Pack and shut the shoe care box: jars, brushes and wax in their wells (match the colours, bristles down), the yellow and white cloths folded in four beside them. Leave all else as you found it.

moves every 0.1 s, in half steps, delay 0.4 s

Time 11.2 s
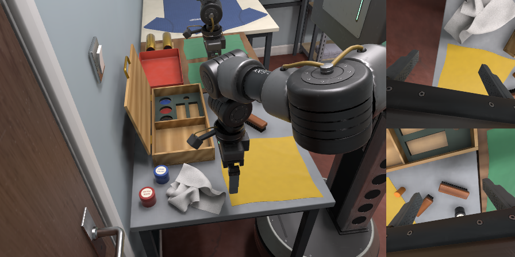C542 R507648498500600500490500599110e513567556 L512654379500600500490500599110e540564330

hold
B499500505
B498500518
L501500498 B496500535
R501498496 L504500495 B494500550
B493500560
R502498494 L504500495 B492500568
B492499569
B493500565
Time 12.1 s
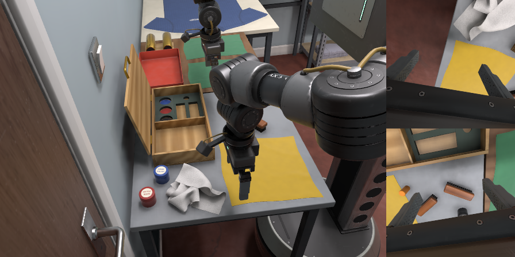C542 R506649491501600499483501599110e509567550 L518654372500600500483500598110e547564326

R500500503 B494500555
B495500541
L497498503 B496500526
R499500504
R498500506 L496498505
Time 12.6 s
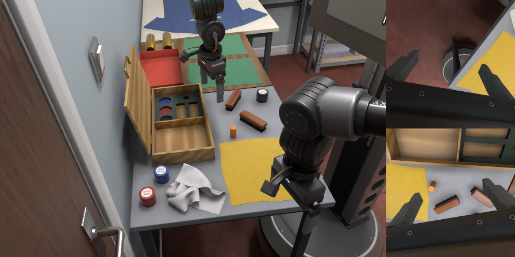C542 R505648461501600500460500592110e494567520 L546654349500600500459500591110e585564312

hold
hold
hold
hold
hold
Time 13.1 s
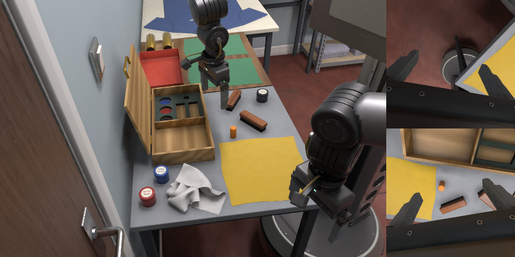C542 R506648454501600500454500589110e490567510 L554653345500600500454500589110e598564310

hold
hold
R501500498
R506504489497494500500
R513510477490486500500
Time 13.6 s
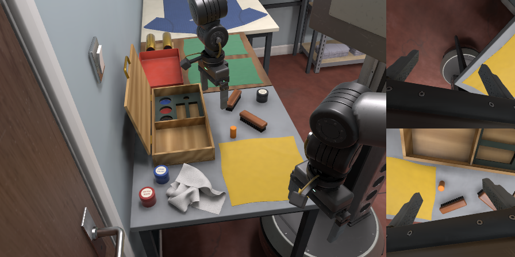C542 R506648454501600500454500589110e490567510 L554654345500600500454500589110e598564310

R520516462484478500500
R529520449479472501500e504538498
R539520433472466503500e508552493
R547518420467462506500e510564498
R553514409462458508500e513568493
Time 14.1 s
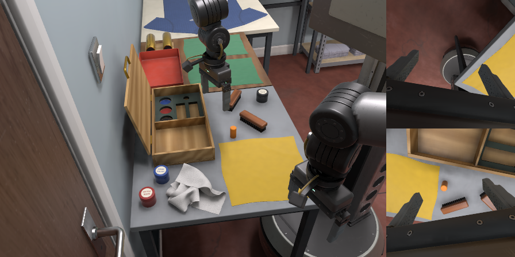C542 R508650451501600496449504586110e490568510 L554654345500600500454500589110e598564310

R558508403457458512500e519576495
R562498401453460516500e524582499
R561488400450464521500e533590501
R555476403449468525500e541598507
R547466414451476532500e548602511
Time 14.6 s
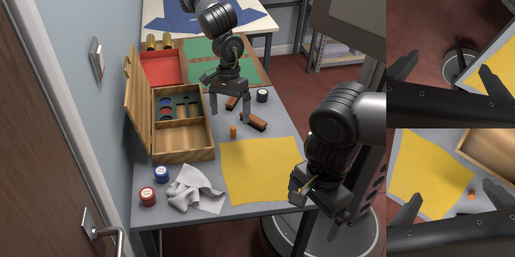C542 R519654432502595470423521561110e492581508 L554654345500600500454500589110e598564310

R532456428455488536500e557602513
R519454445461498538500e564602516
R501456467470506537500e573602521
R487460487477520528500e584600524
R475468505484534513500e594598524
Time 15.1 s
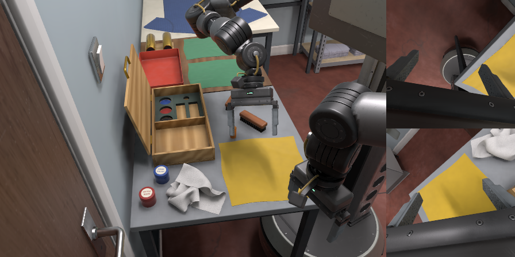C542 R532649408497575434406520527110e501604508 L554654345500600500454500589110e598564310

R465480528490544502500e602590526
R460498550500548497500e608586529
R460514571509548492500e610576530
R468526587516546487500e607562530
R476538599521542484500e598548528
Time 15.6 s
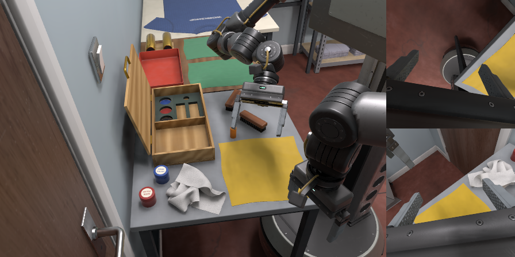C542 R530640403470557423408505539110e519627512 L554653345500600500454500589110e598564310

R488546604524538480500e589536526
R498552604526534477500e582526526
R509550600526530477500e576520523
R518548595525526476500e570516521
R523542583522520479500e560512521
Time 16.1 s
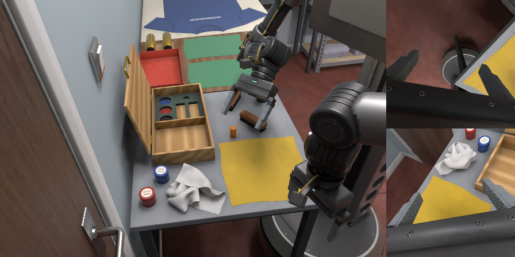C542 R523647423451568446430506572110e546646519 L554654345500600500454500589110e598564310

R524536571519516480500e551508516
R521526553515512484500e538504513
R515518538510508488500e526502509
R510510523e513502506
R505504509503502497500e506502502
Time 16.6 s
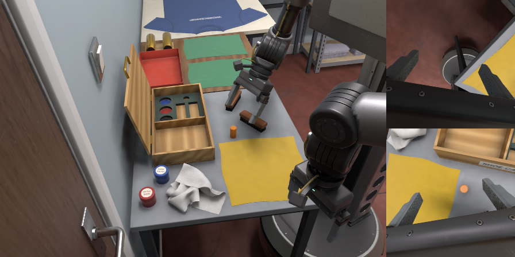C542 R526659447457586472448502586110e566651526 L554654345500600500454500589110e598564310

hold
hold
hold
hold
R490520497500500500460
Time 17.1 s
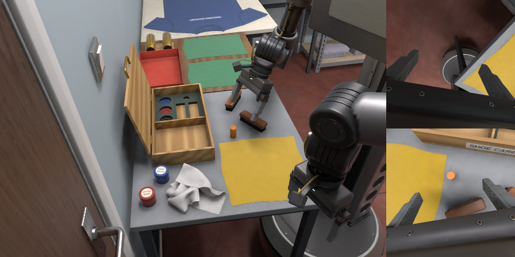C542 R529662454463591480453500588110e573652528 L554653345500600500454500589110e598564310

R482542493500500500460
R476556491502500501460
R475558490
R476556488499500502460
R480550489498500499468
R482542491
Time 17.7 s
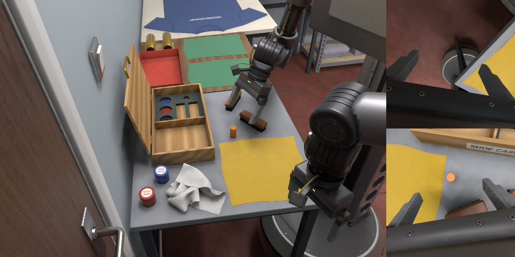C542 R527666453463591480453500588109e573651529 L554654345500600500454500589110e598564310

R486536491
R491522495
hold
hold
hold
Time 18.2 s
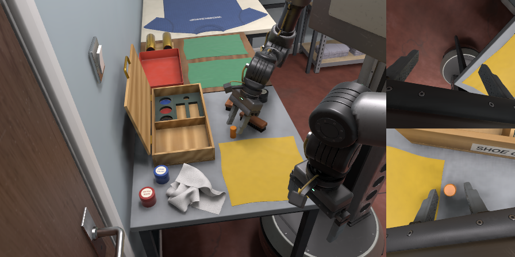C542 R522680450463591480453500588048e571651530 L554654345500600500454500589110e598564310

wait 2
R500500500500500500460
R500500500500500500460
R500500500500500500460
R500500500500500500460
R500500500500500500470
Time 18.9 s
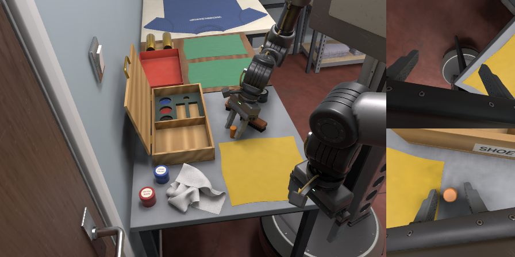C542 R521683450463591480453500588048e570650530 L554654345500600500454500589110e598564310

hold
R500490497503500505500
R501474498511500514500
R497448503510500519500
R495422506501500511500
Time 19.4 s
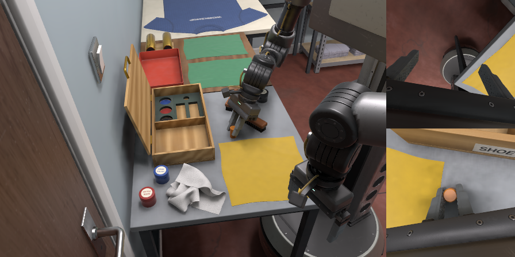C542 R521683449463591480453500588021e570650530 L554654345500600500454500589110e598564310

R489416517492498504500
R472428544491498505500
R452454569494498508500
R433478585500498510500
R427496593507500511500
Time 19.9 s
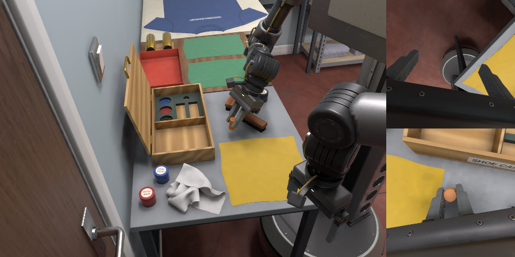C542 R520671450455588483453493588021e555646532 L553654345500600500454500589110e598564310

R426498594514500514500e502476558
R427498593517500514500e503480547
R428498591516500513500
R432498587511500509500
R438498576
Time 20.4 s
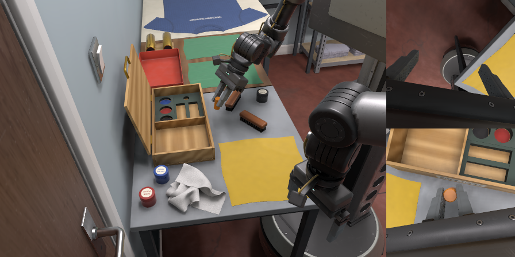C542 R506663469450584482452490587021e565646542 L554654345500600500454500589110e598564310

R446498567502500501500
R443500570500500500500e524540331
R441504576498500499500e484520335
R450512568495500493500e452502391
R467518548493500484500e440492469
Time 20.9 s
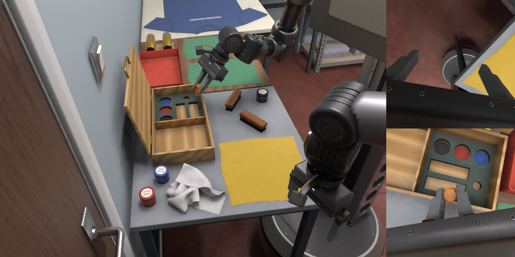C542 R490662489444582488452480585021e575649538 L554653345500600500454500589110e598564310

R480524528492500475500
R491524514490500468500
R496518505490500474500
R500508500494500485500
hold
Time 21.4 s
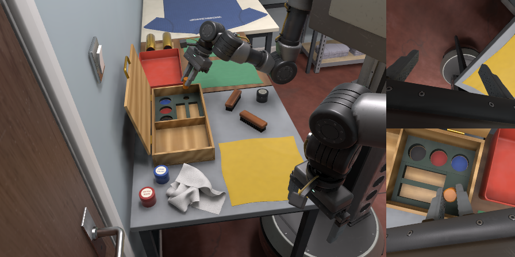C542 R479664504450585483450488586021e571653505 L554654345500600500454500589110e598564310

hold
hold
R500516500
R500534500
R500542500
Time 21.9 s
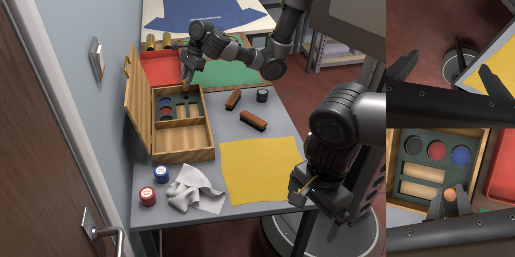C542 R479668505464591479449500586021e562652510 L554654345500600500454500589110e598564310

R500536500
R499530502
R500524503
R500522503
R500520500
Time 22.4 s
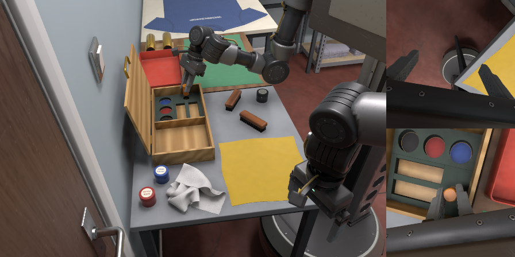C542 R479674505464591478449500586021e564652504 L554654345500600500454500589110e598564310

hold
hold
hold
hold
R500500500
